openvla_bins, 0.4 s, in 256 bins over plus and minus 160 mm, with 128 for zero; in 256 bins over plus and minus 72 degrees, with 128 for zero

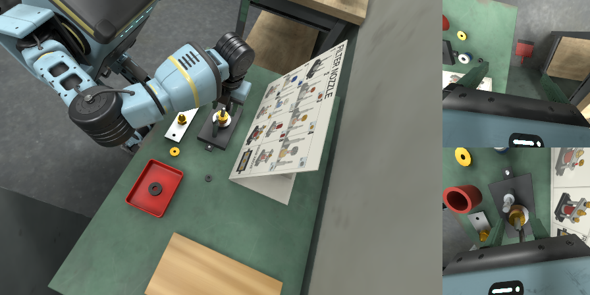R 10 -122 688, -10 43 90, 92 39 -9, 51. L 97 -468 741, -10 43 90, 42 -80 43, 110. Base. Camera 650, 10 -43 -90

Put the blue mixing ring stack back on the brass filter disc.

152 80 155 128 128 128 129 128 128 128 128 128 128 255 128 128 128
